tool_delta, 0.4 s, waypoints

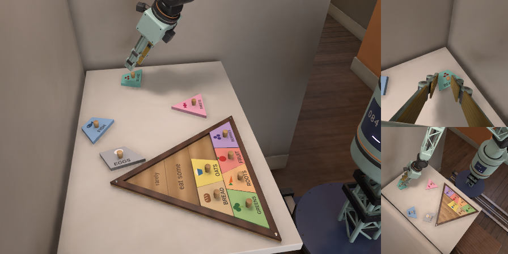R -198 595 1069, -50 83 26, 47 1 88, 44. Camera 698, 0 65 76, 100 0 0

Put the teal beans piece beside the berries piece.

R513518533495503506500
